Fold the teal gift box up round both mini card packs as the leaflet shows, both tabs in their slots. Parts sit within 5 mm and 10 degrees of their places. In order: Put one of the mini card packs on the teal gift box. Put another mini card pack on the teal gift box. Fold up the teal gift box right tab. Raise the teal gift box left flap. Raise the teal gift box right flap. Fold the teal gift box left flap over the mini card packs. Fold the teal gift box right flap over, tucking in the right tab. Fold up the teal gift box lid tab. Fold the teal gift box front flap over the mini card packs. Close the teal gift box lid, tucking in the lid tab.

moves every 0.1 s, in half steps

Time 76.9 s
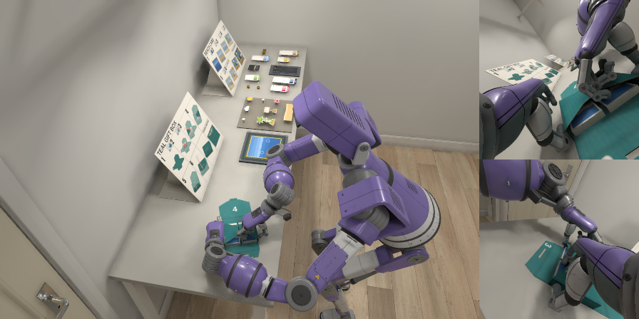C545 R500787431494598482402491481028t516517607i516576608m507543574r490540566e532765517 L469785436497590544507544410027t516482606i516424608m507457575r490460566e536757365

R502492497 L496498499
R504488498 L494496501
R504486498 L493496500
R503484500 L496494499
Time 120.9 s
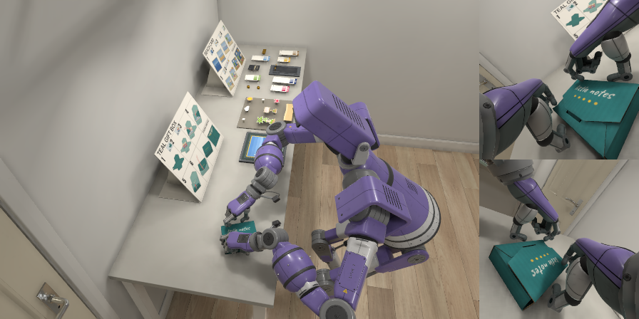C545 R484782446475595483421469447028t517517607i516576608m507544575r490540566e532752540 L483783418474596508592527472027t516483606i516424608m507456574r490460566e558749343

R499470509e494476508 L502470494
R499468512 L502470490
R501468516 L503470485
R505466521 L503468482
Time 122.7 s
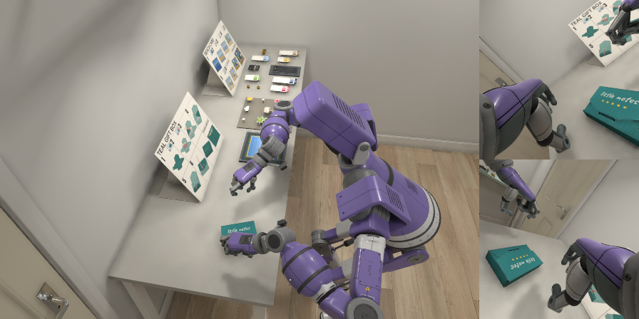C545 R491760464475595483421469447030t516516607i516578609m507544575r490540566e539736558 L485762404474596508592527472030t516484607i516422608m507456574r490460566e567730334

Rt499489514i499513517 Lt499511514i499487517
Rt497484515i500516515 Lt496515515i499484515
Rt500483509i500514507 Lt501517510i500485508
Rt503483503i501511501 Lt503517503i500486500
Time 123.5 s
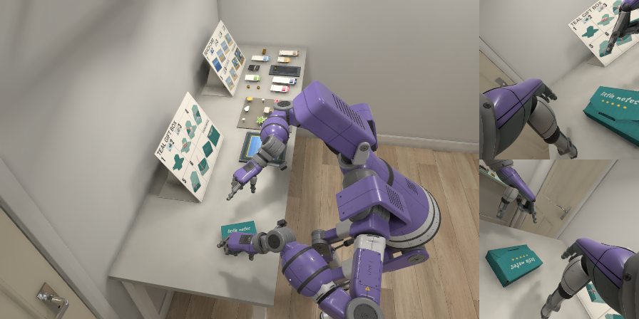C545 R491760464475595483421469447072t515487623i515605624m507544575r490540566e539736558 L485762404474596508592527472070t515512623i515396624m507456574r490460566e567730334

hold
hold
hold
hold
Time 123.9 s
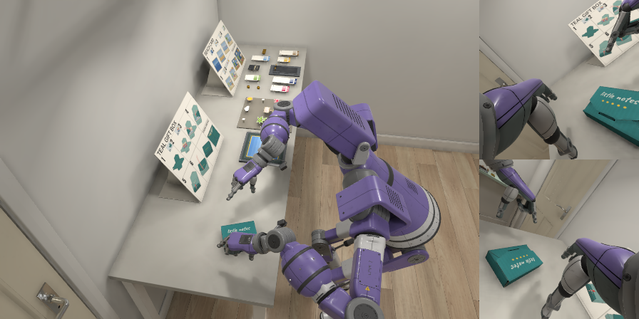C545 R491760464475595483421469447072t515488623i515606624m507544575r490540566e539736558 L485762404474596508592527472071t515512623i515396624m507456574r490460566e567730334

hold
hold
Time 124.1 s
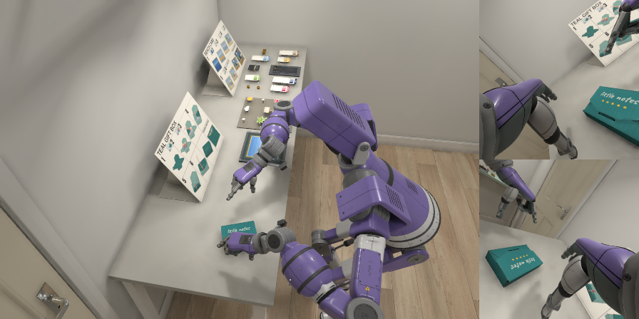C545 R491760464475595483421469447072t515488623i515606624m507544575r490540566e539736558 L485762404474596508592527472071t515512623i515396624m507456574r490460566e567730334

hold
hold
hold
hold
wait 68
done
